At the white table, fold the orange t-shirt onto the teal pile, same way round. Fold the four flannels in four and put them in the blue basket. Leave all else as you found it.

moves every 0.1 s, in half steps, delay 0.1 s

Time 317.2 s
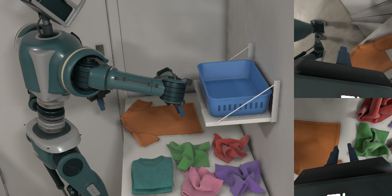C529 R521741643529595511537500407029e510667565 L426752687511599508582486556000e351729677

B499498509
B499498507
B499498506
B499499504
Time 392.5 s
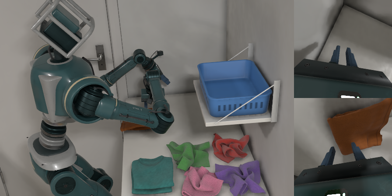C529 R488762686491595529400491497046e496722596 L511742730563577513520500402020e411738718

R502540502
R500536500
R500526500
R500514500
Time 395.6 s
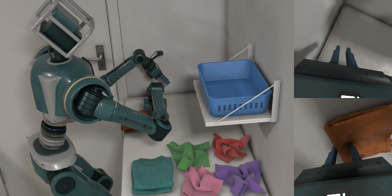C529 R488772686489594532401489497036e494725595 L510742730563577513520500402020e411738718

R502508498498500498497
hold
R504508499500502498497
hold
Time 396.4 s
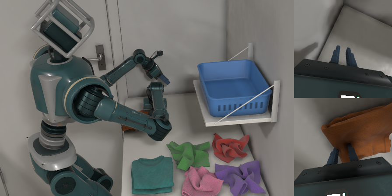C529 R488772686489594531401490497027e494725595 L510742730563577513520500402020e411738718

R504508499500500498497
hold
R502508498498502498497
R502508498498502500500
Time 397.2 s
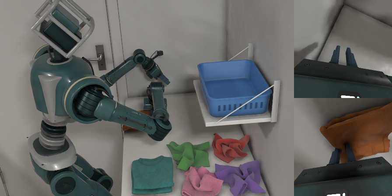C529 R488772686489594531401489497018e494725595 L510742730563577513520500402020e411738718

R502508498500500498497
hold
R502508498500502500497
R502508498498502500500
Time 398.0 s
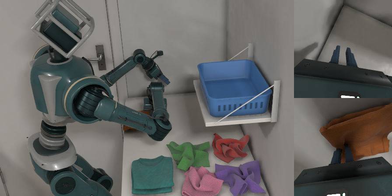C529 R488772686489594531401490497011e494725595 L510742730563577513520500402020e411738718

hold
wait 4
R503496496500502498494
R501484494499502494494
R499470494500500490500
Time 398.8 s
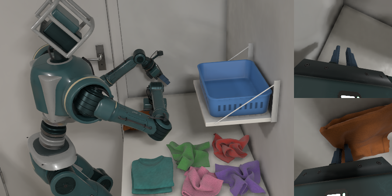C529 R488771686490595531400490497007e495725594 L511742730563577513520500402020e411738718

R495456491500500488500
R494448489500498488500
R492448489500494490500
R492450489501488494500
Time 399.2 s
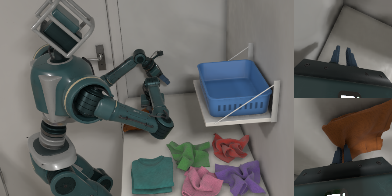C529 R487762684498595531400499496007e497721594 L511742730563577513520500402020e411738718

R490452486500484500500
R490450484500482500500
R490450484500482500500
R488450484500482500500
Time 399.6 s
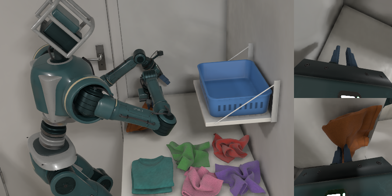C529 R485751681496595531401500485007e500717592 L511742730563577513520500402020e411738718

R488454484498482500500
R492462487500484500500
R494472489500488500500
R497486493
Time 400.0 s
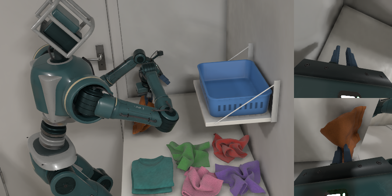C529 R483743678492595530404500474007e502713591 L511742730563577513520500402020e411738718

hold
hold
hold
R500498500500498502500 L500498500
R500490500e498494502 L500490500e501492494
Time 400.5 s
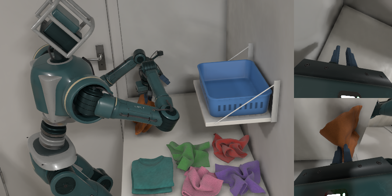C529 R483741678491595530404500472007e502713591 L511742730563577513520500402020e411738718

R500482500500500500500e498486502 L500482500e501486494
R500486500e500486502 L500486500e501486496
L500496500e498494500
R500498500 L500500500
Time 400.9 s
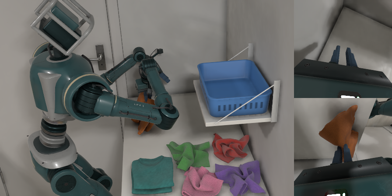C529 R483739678491595530404500472007e502710592 L511739730563577513520500402020e412736717

R500496500 L500496500
R500494500 L500494500
R500492502e500492502 L500492500e500492500
R500492502e500490500 L500492500e498490500
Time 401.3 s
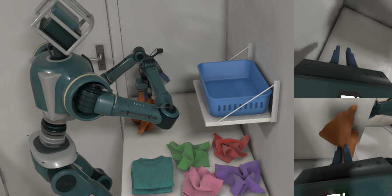C529 R483738678491595530404500472007e502710592 L511738730563577513520500402020e412735717

R500492500e500490500 L500492500e498490500
R500492498e500492500 L500494500e498492500
R500490500e500490500 L500490500e500490500
R498490500e500490500 L500490500e500490500
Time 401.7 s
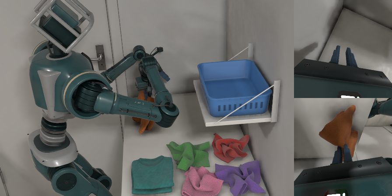C529 R483736678491595530404500472007e502707592 L511736730563577513520500402020e412733717

R500490500e500490500 L500490500e500492500
R500492500e500492500 L500492500e500492500
R500492500e500492500 L500492500e500492500
R500494500 L500492500e500494500
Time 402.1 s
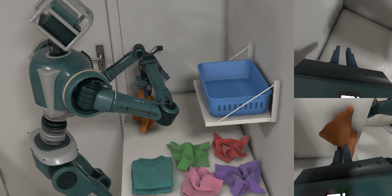C529 R483734678491595530404500472007e502706592 L511734730563577513520500402020e412731717

R500494500 Le500496500
L500496500
hold
hold
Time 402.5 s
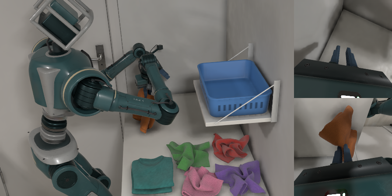C529 R483733678491595530404500472007e502705592 L511734730563577513520500402020e412731717

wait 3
R501494490500494500500 L499498494
R503488478498486500500 L498496486
R505480464496478497500 L498494475
R507474455496472497500 L499492469
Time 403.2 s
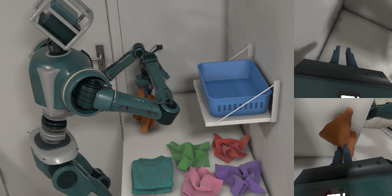C529 R483731674489595528407500464007e503704589 L510733727563577513520500402020e412731717

R510472449496470497500 L499490465
R510472449496470497500 L499488465
R510472449494468497500 L499488467
R507472451494470499500 L497490469
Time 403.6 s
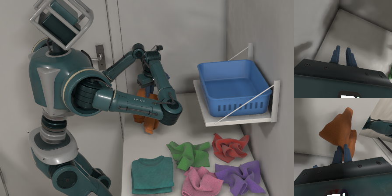C529 R485725663486596523417501444007e506699582 L510731720563577513520500402020e414732714

R506478460496474499500 L498492473
R504484472496482499500e507478481 L499494480
R502492484498490500500 L500496490
hold
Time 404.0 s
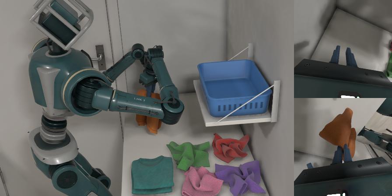C529 R486722657484597518425500434007e507695578 L510729716563577513520500402020e414732713

hold
hold
L500500500
B500500497
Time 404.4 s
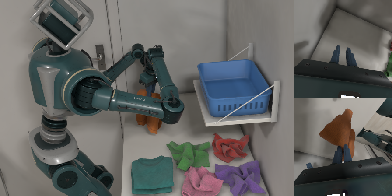C529 R486722657483597518425500433007e507696578 L510729716563577513520500402020e414732713

B498501488
B495503473
B493504457
B491506443
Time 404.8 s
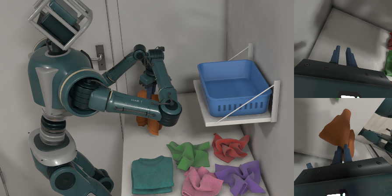C529 R487722650485597519421500439007e502696570 L514729708564577508513500401020e419732711

B489507434
B488507428
B488507426
B489507427
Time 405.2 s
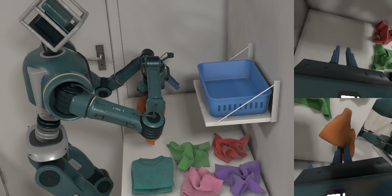C529 R484722629490597522409500458007e483696550 L524729679564577494490500400020e430732705

B489507431
B491506440
B492505451
B494504465
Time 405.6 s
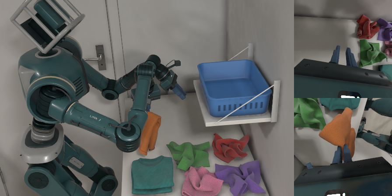C529 R480722614493597524404500474007e464696536 L527729657562577484474500403020e440732697

B497502481
hold
R502500499
hold
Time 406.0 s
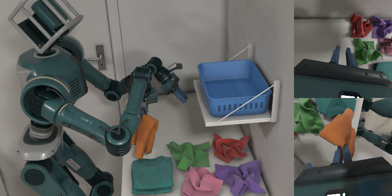C529 R479722613494597524403500476007e460696533 L527729654562577482472500404020e441732696

hold
hold
hold
hold
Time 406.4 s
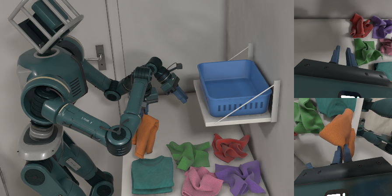C529 R479722613494597524403500476007e460696533 L527729654562577482472500404020e441732696

E512497
E530494
E543491
E538492
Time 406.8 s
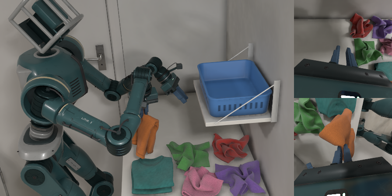C529 R479722613494597524403500476007e460696533 L527729654562577482472500404020e441732696

hold
hold
hold
hold
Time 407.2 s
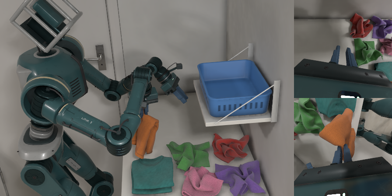C529 R479722613494597524403500476007e460696533 L527729654562577482472500404020e441732696

hold
hold
hold
hold
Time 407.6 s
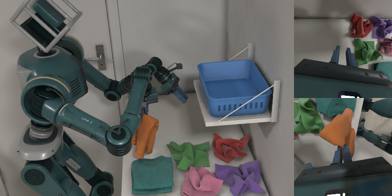C529 R479722613494597524403500476007e460696533 L527729654562577482472500404020e441732696

hold
hold
hold
hold
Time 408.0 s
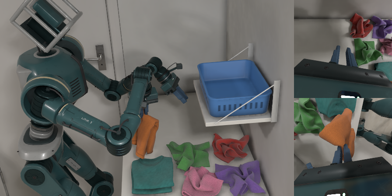C529 R479722613494597524403500476007e460696533 L527729654562577482472500404020e441732696

R502498502500494500500
R503498504498486498500
R505498505498478498500
R505498507498474498500e512480512
R507496505498470498500e513468508
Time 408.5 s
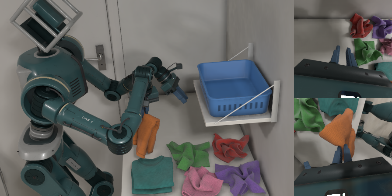C529 R480722614491597522407500462007e462694535 L527729654562577482472500404020e441732696

R507496505498468498500
R507496505498468498500
R507498505497470496500
R505498503497470496500e510478513
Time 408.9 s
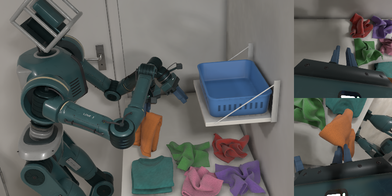C529 R482721615489598518418501443007e464690538 L527729654562577482472500404020e441732696

R504498501496470499500e509472507
R504498499496470499500
R504500499498468498500
R504500499498468498500
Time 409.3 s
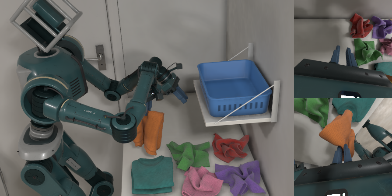C529 R482721615487598513431500428007e466686540 L527729654562577482472500404020e441732696

R502500500498468498500e507476507
R502500500500470498500e507468503
R504500497500470500500
R502500498500468500500
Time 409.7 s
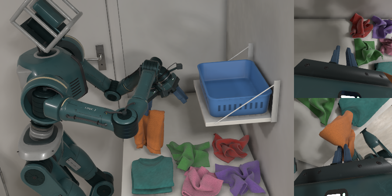C529 R483721615485599509449500414007e467682541 L527729654562577482472500404020e442732696

R502500498500468500500
R502502498500470500500
R501502496500470500500
R501502496500468500500e502482502
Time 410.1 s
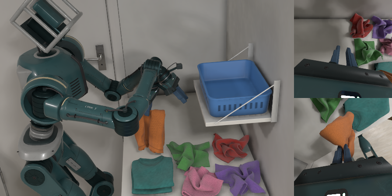C529 R483721614483598505469500405007e468682542 L527729654562577482472500404020e442732696

R501502496500468500500e502472498
R501504496500468500500
R501504494500470500500
R501504494500476500500
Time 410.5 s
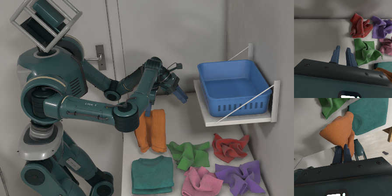C529 R483722613483598502492500400007e468678543 L527729654562577482472500404020e441732696

R501502496500482500500
hold
hold
hold
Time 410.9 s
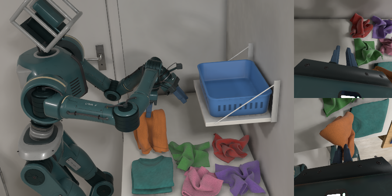C529 R484722613482598500502500400007e468678543 L527729654562577482472500404020e441732696

hold
hold
hold
hold
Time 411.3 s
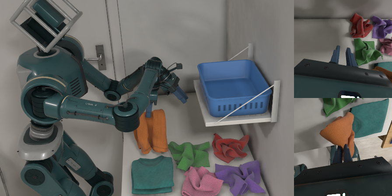C529 R484722613482598500502500400007e468678543 L527729654562577482472500404020e441732696

hold
R500506490502498500500
R503512481504498499500
R503518469508500499500
R504520461510500500500
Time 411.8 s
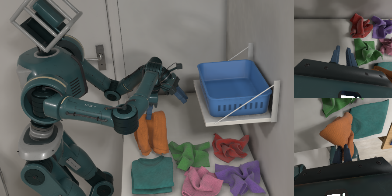C529 R484725608483598504503504400007e466680538 L527729654562577482472500404020e441732696

R501522457512500500500
R501520455512500500500
R501518455510500500500
R502516453510500500500
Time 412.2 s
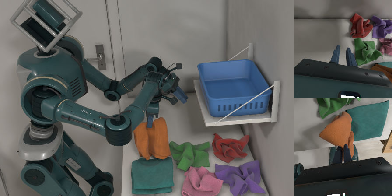C529 R484729600483598511503511401006e460683527 L527729654562577482472500404020e441732696

R501518455510500500500
R500520453512500500500
R501522455512500500500
R503522455512500500500
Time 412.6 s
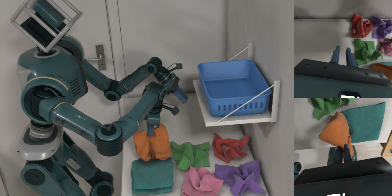C529 R485733590483597519502520402006e452686518 L527729654562577482472500404020e441732696

R501524459510500500500
R501526459512500500500
R501528459512500500500
R501528459512500500500
